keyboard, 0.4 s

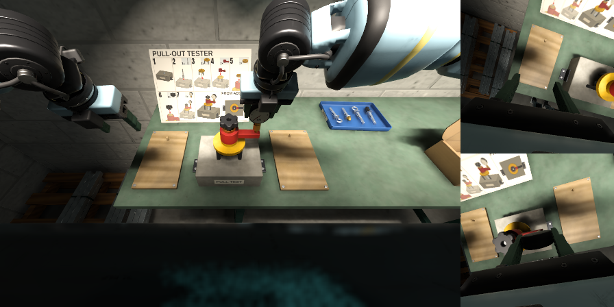R 77 281 346, 0 93 36, 100 0 -1, 55. L -276 289 302, -3 94 33, 100 0 8, 68. Base. Head 0 53. Camera 542, 0 80 60, 100 0 0

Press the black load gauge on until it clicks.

R> f10 w1 x10
